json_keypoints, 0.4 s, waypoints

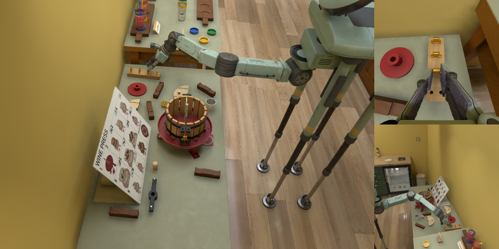R 959 -221 71, 57 -4 -82, -7 -100 0, 17. Base. Camera 787 1200 1180, -3 -67 -74, -100 -2 6
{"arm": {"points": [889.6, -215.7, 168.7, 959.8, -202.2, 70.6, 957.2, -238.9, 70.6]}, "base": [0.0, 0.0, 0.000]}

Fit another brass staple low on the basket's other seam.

{"arm": {"points": [864.7, -195.3, 215.9, 932.0, -176.2, 117.8, 934.6, -196.1, 117.8]}}
